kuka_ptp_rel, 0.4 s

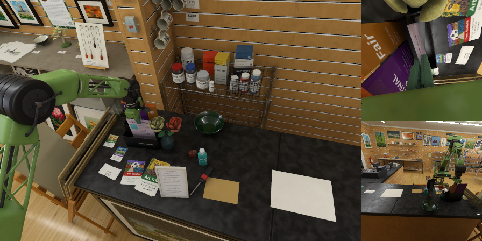R joints 6 43 89 0 48 77, 928 -86 178, -2 0 -100, -99 -14 2, 3. Torso joints 772. Camera 293 -643 1077, 59 29 -75, 33 -94 -11

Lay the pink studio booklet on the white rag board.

PTP_REL {A1 -0.49, A2 -4.04, A3 -3.44, A4 0.06, A5 7.48, A6 0.41}
GRIP(0.4)
